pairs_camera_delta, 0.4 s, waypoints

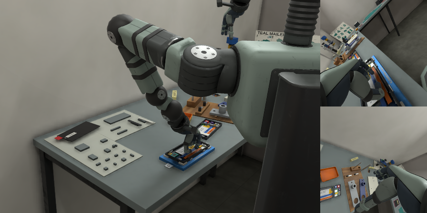R 254 -272 1255, -5 92 38, -9 -38 92, 81, tips 13 -10 103, 18 89 104, 3 90 105, -11 90 102. L 116 158 1178, 5 96 28, -62 25 -75, 14, tips 14 -20 91, 14 -58 91, 6 -37 60, -9 -34 54. Base. Camera 618, 5 -92 -38

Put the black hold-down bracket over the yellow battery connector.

R: position x=+0 y=+0 z=+0 rotation rx=+0.0 ry=+0.0 rz=+0.0 | L: position x=-3 y=-7 z=+1 grip=-1 thumb thumb_x=+0 thumb_y=-1 thumb_z=+0 index index_x=+0 index_y=+0 index_z=+0 middle middle_x=+0 middle_y=+0 middle_z=+2 ring ring_x=+0 ring_y=+0 ring_z=+0 | base forward=+0 left=+0 turn_left=+0.0
